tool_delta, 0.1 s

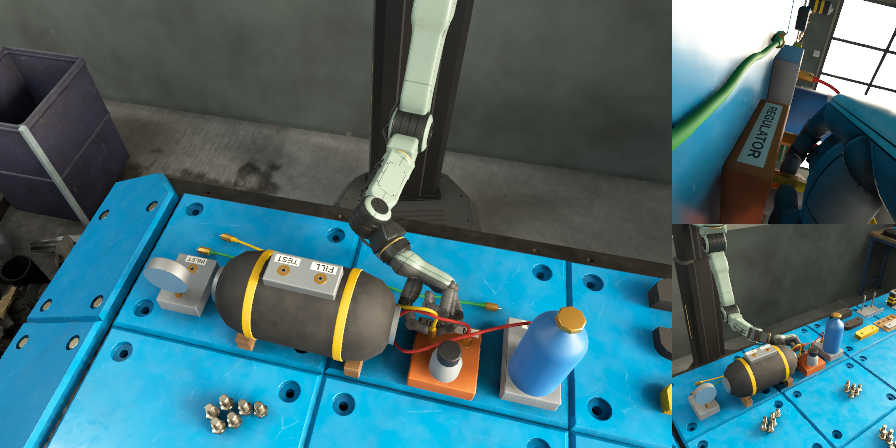R 158 938 435, -5 40 -91, 99 -12 -11, 1, tips 20 42 128, 25 70 131, 8 54 75, -14 52 67. Base. Camera 1790, -2 80 60, 100 3 0

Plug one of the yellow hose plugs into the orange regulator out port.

R506497503522498510499t506525485i505474483m500500500r500500500 B500500500
